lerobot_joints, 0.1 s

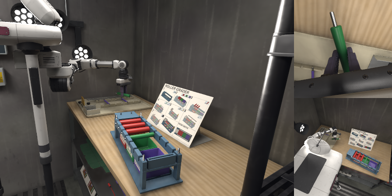R joints -70 100 84 112 79 91 24, 683 99 159, 1 0 -100, -92 -39 -1, 21. Torso joints 637. Base. Camera 95 -1160 516, 52 81 -27, 85 -53 4
{"j1.pos": -69.8, "j2.pos": 100.1, "j3.pos": 83.8, "j4.pos": 112.2, "j5.pos": 78.7, "j6.pos": 91.4, "j7.pos": 24.1, "grip.pos": 19, "t1.pos": 636.8, "forward.pos": 0.0, "left.pos": 0.0, "turn_left.pos": 0.0}

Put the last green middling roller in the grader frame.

{"j1.pos": -65.7, "j2.pos": 101.7, "j3.pos": 81.8, "j4.pos": 116.5, "j5.pos": 76.4, "j6.pos": 91.6, "j7.pos": 10.4, "grip.pos": 0, "t1.pos": 637.1, "forward.pos": 0.0, "left.pos": 0.1, "turn_left.pos": 0.0}
